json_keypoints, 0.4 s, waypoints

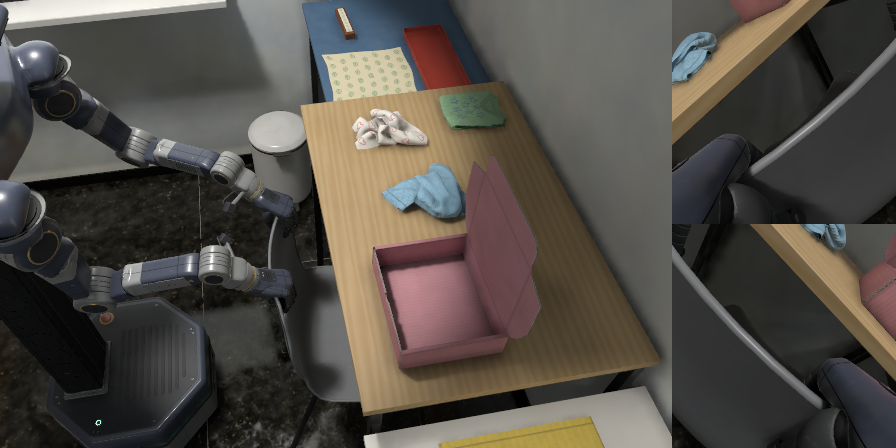R 521 -176 766, 7 -6 -100, 99 11 7, 5, tips 12 28 125, 20 50 124, 4 46 120, -12 44 119, -27 49 109. L 553 41 750, 7 -11 -99, -93 34 -11, 4, tips 19 -33 125, 20 -50 124, 5 -52 124, -13 -51 122, -28 -52 110. Base. Camera 537 -956 1996, 10 62 -78, 98 -17 -1
{"right": {"points": [512.5, -169.1, 885.2, 509.2, -177.9, 765.0, 533.5, -175.1, 766.6], "thumb": [11.8, 28.5, 125.5], "index": [19.9, 49.6, 123.7], "middle": [3.9, 46.5, 120.2], "ring": [-12.3, 44.2, 119.0], "little": [-26.7, 49.4, 108.8]}, "left": {"points": [544.1, 54.1, 869.3, 542.1, 45.1, 749.1, 564.0, 37.1, 751.7], "thumb": [19.0, -32.6, 124.9], "index": [20.1, -50.5, 123.9], "middle": [4.8, -51.6, 123.6], "ring": [-12.9, -51.2, 122.0], "little": [-27.8, -52.4, 109.7]}, "base": [0.0, 0.0, 0.000]}

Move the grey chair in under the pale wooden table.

{"right": {"points": [526.7, -255.9, 874.7, 529.5, -260.0, 754.4, 548.8, -255.3, 756.4], "thumb": [14.2, 73.7, 104.1], "index": [19.3, 28.3, 111.2], "middle": [4.9, 37.5, 115.2], "ring": [-10.3, 40.2, 117.0], "little": [-26.6, 49.2, 108.8]}, "left": {"points": [531.5, -28.7, 862.7, 533.5, -34.7, 742.4, 552.9, -39.1, 744.6], "thumb": [22.0, -77.0, 100.9], "index": [19.7, -31.8, 113.7], "middle": [4.9, -43.6, 119.4], "ring": [-11.7, -44.9, 119.2], "little": [-27.2, -49.6, 108.8]}, "base": [-0.1, 0.1, 0.000]}
